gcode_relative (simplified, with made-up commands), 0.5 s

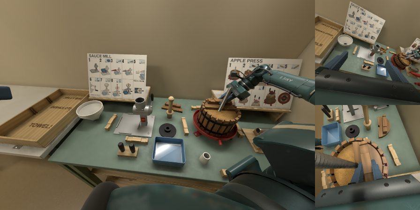R 394 -560 196, 29 49 -82, 87 -50 0, 24. L 359 185 463, 70 -49 -52, -47 -86 18, 110. Base. Head -24 40. Camera 107 -35 562, 70 -31 -64, -41 -91 0

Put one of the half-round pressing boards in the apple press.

T1 G91 G1 X0.4 Y0.3 Z-0.4 A-0.2 B0.1 C0.0 S38.6
